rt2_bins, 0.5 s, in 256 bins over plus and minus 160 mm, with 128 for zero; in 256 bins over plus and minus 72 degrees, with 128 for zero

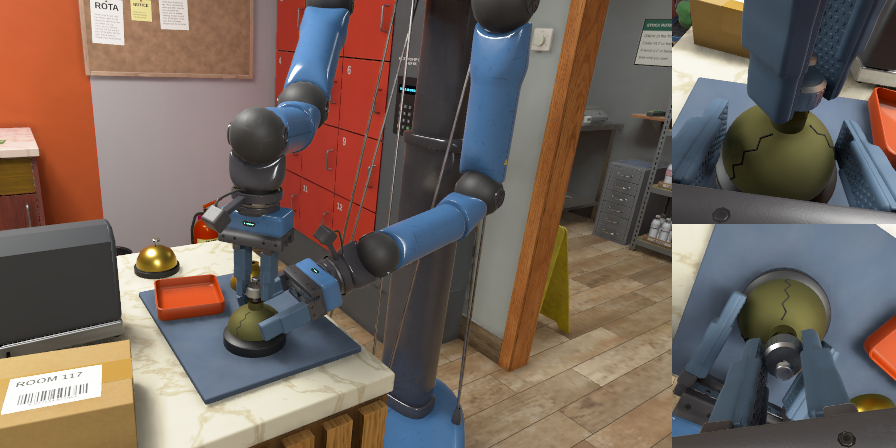R 580 144 98, 0 0 -100, 45 -89 0, 28. L 578 145 53, 92 -27 -28, -28 -96 0, 81. Base. Camera 1002 669 442, -70 -63 -33, -68 73 6

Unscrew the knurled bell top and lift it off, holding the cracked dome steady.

0 128 124 135 128 128 128 208 128 128 128 128 128 128 1 128 128 128
